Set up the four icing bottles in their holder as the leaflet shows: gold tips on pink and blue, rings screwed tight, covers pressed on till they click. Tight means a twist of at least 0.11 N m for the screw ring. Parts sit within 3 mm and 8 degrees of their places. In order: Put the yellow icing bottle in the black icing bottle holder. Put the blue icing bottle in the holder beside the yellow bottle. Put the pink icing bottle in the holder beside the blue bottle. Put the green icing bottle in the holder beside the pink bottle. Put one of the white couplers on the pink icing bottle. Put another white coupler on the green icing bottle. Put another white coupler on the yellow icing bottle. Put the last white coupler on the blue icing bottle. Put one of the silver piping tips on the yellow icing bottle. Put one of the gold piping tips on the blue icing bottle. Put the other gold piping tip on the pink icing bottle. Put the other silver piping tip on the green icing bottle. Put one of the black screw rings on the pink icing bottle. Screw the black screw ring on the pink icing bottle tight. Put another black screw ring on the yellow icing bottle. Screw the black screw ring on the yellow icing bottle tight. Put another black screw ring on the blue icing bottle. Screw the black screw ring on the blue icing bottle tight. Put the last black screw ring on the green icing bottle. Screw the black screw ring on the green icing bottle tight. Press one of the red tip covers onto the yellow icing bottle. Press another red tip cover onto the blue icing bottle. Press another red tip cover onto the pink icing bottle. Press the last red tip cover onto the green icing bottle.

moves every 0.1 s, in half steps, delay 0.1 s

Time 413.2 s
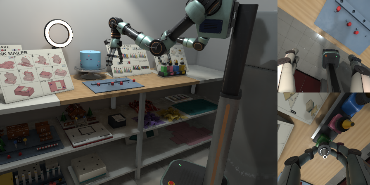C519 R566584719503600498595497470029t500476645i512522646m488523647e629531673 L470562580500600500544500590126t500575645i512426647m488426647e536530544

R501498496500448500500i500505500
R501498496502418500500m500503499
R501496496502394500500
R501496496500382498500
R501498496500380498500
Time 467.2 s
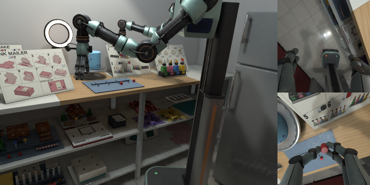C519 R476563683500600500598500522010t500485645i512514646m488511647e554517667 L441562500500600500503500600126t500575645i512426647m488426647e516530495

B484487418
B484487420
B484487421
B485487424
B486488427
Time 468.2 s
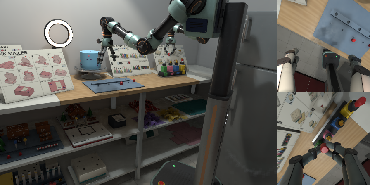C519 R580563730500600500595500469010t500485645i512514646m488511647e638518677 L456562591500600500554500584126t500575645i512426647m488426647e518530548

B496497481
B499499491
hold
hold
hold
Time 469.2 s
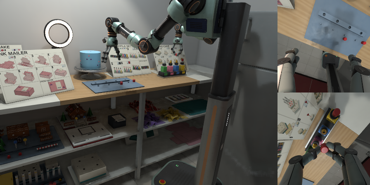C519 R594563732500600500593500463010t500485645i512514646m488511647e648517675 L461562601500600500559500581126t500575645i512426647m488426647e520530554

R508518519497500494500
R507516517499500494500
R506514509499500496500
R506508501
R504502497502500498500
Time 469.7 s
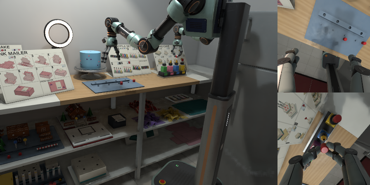C519 R596568737504600497593495463010t500485645i512514646m488511647e642519675 L461562601500600500559500581126t500575645i512426647m488426647e520530554

hold
R499498496
hold
hold
hold
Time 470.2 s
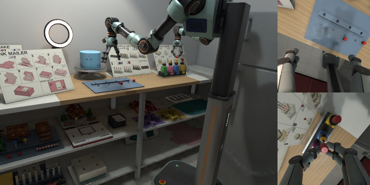C519 R596569737506600498593494463010t500485645i512514646m488511647e641519675 L461562601500600500559500581126t500575645i512426647m488426647e520530554

hold
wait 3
R502500500
R505502503
R505504505498500500500
R505504503
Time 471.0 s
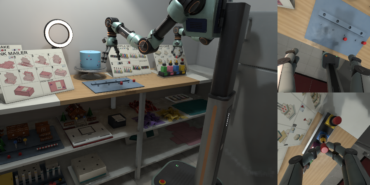C519 R596570738505600498593494463010t500485645i512514646m488511647e641519675 L461562601500600500559500581126t500575645i512426647m488426647e520530554

R503504504
R503504504
R502506500
R502508498
R502508498
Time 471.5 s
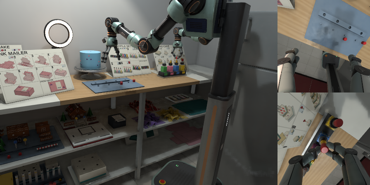C519 R597573739505600497593494463010t500485645i512514646m488511647e639520675 L461562601500600500559500581126t500575645i512426647m488426647e520530554

R502508498
R501508496
R501508496
R499506496
R499508496
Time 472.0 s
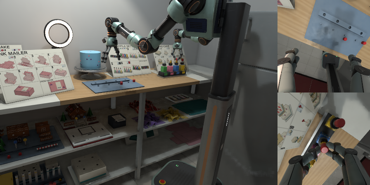C519 R597575740505600497593494463010t500485645i512514646m488511647e639520675 L461562601500600500559500581126t500575645i512426647m488426647e520530554

R501508496
R502506498
R502506498
hold
R501504496
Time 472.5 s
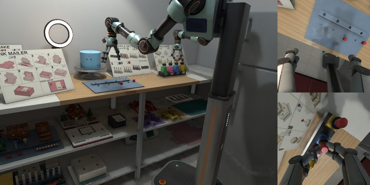C519 R597577739505600497593494463010t500485645i512514646m488511646e638521674 L461562601500600500559500581126t500575645i512426647m488426647e520530554

hold
hold
R502498498
hold
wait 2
R501498496
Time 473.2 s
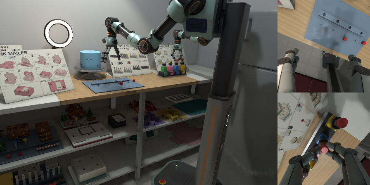C519 R597577740505600497593494463010t500485645i512514646m488511646e638521674 L461562601500600500559500581126t500575645i512426647m488426647e520530554

hold
R502498498t500510496i500490496
hold
hold
hold
hold
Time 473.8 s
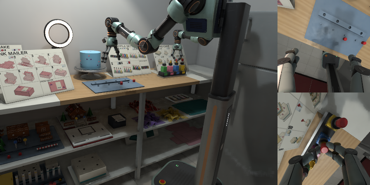C519 R597577740505600497593494463010t500485645i512514646m488511646e638521674 L461562601500600500559500581126t500575645i512426647m488426647e520530554

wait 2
R501500496t500506498i500494498m500495498
R501502496t500501500i500499500m500499500
Rt500499500i500501500m500501500
Rt500498500i500503500m500503500
R502490498t500496500i500504500m500504500
R499476496t500493500i500508500m500511500
R495464487500496502500t500492500i500508500m500511500
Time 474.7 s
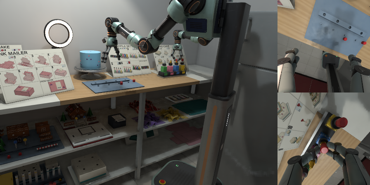C519 R597577739505600497593494463016t500482645i512517646m488514647e638521674 L461562601500600500559500581126t500575645i512426647m488426647e520530554

R491460473500490502500t500495500i500505500m500508500
R482462459501478506500
R476468450502470508500
R479476453503470506500
R486484468501478504500
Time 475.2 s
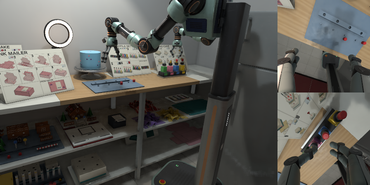C519 R593568732502600499597498477031t500475645i512524646m488524647e645520674 L461562601500600500559500581126t500575645i512426647m488426647e520530554

R490490482501488504500
R494494489500494502500
hold
hold
R501496496
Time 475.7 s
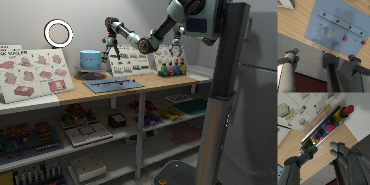C519 R590566728500600500599500488031t500475645i512524646m488524647e647520673 L461562601500600500559500581126t500575645i512426647m488426647e520530554

hold
B500501501
B503507507
B508519520
R495496493500500500500 B514532534
B518544545
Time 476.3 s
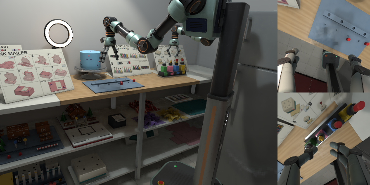C519 R581567725499600499600501492031t500475645i512524646m488524647e641520672 L456561593499600499556501583126t500575645i512426647m488426647e517530550

B521553554
B522557559
B521556558
B520553556
B517545548
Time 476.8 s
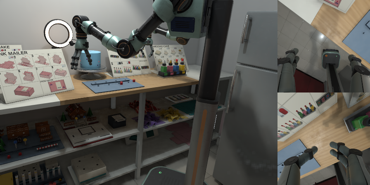C519 R519566696500600500599500512031t500475645i512524646m488524647e593520659 L424562541501600500538500593126t500575645i512426647m488426647e495530515

B514535537
B509524525
B504509511
hold
hold
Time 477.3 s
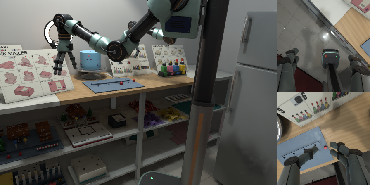C519 R493565678501600500597499522031t500475645i512524646m488524647e566520647 L414562514501600501528499596126t500575645i512426647m488426647e486530492

hold
hold
hold
hold
hold
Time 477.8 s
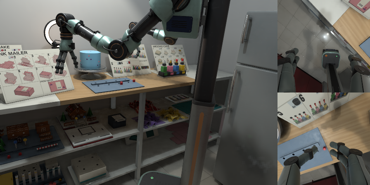C519 R494566679500600499598500522031t500475645i512524646m488524647e566520647 L415562516500600500529500596126t500575645i512426647m488426647e486530493

hold
hold
R500504490
R493512473
R482526450500498500500
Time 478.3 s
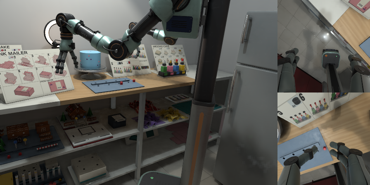C519 R494567678500600499598500522031t500475645i512524646m488524647e566521647 L415562517500600500529500596126t500575645i512426647m488426647e486530493

R475538434500496500500
R470550418502492498500
R468560406502490498500
R465562403502488498500 L502498498
R464564401502488498500
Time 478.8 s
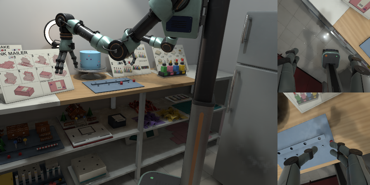C519 R486580659501600500596499528031t500475645i512524646m488524647e560533634 L415562517500600500529500596126t500575645i512426647m488426647e486530493

R464562401500490500500
R465556405500490500500
R472552418502490498500
R478544439502492498500
R489536463
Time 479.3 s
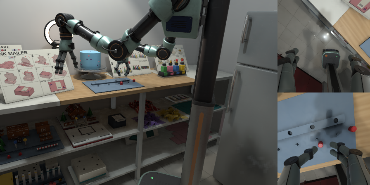C519 R477596635503600501593497537031t500475645i512524646m488524647e551545611 L415562516500600500529500596126t500575645i512426647m488426647e486530493

R497528482500498502500
R501516494500498502500
R502508498
hold
hold
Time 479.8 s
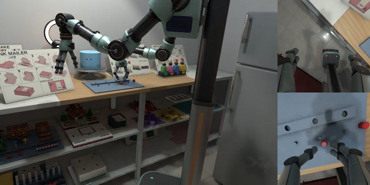C519 R476602631503600501592497539031t500475645i512524646m488524647e550546605 L415562516500600500529500596126t500575645i512426647m488426647e486530493

hold
hold
R502498500
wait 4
R502510500
R504524501
R504532501502500498500
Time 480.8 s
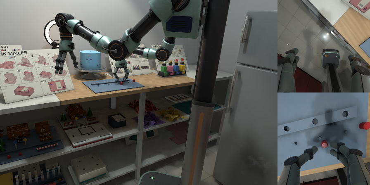C519 R476605632503600501592497539031t500475645i512524646m488524647e550546605 L415562516500600500529500596126t500575645i512426647m488426647e486530493

R502530500
R502520498
R502510500
R502502500500500502500
R502498500
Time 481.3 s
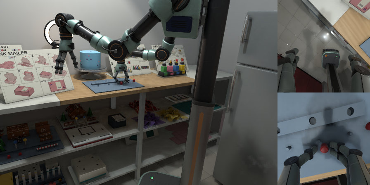C519 R476610632504600501592496539031t500475645i512524646m488524647e549546604 L415562516500600500529500596126t500575645i512426647m488426647e486530493

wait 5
R502498500
hold
hold
hold
Rt500504500i500496500m500495500
R502498500500498500500
Rt500504500m500495500
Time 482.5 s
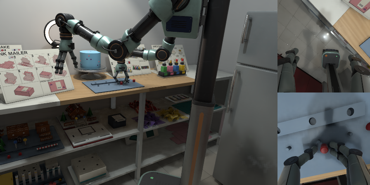C519 R476610632503600502592496539030t500476645i512523646m488523647e549546604 L415562516500600500529500596126t500575645i512426647m488426647e486530493

Rt500504500i500496500m500495500
Rt500504500i500496500m500495500
Rt500504500m500495500
Rt500504500i500496500m500495500
R502496498t500504500i500496500m500495500
